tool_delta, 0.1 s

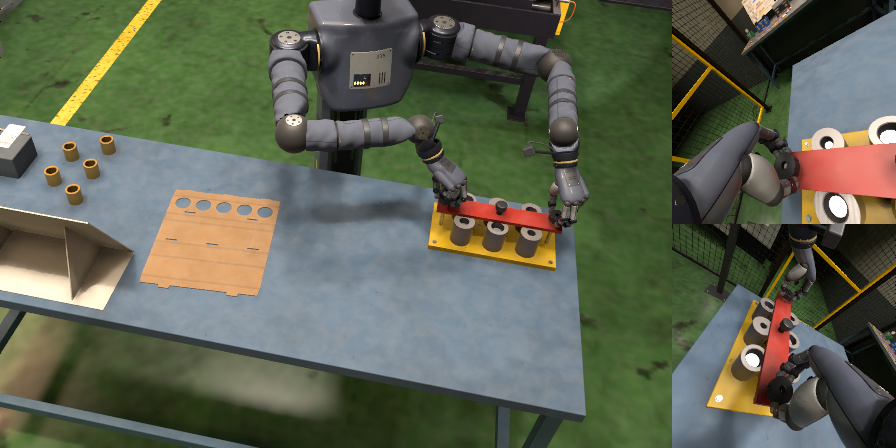R 360 1251 1313, -1 100 0, 88 1 -47, 31, tips 13 23 124, 24 69 125, 5 68 125, -10 40 59, -21 40 53. L 644 1251 1259, 1 100 1, -28 -1 96, 31, tips 16 -23 124, 24 -69 125, 6 -70 125, -10 -40 59, -21 -39 53. Base. Camera 1371, 4 72 69, 100 -5 0

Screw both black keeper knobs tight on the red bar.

R501501500500500543485t507542483i497478492m500481492r500501499l500500500 L499500500501501543485t502460483i497521493m499520492r500499499l500499499 B500500500
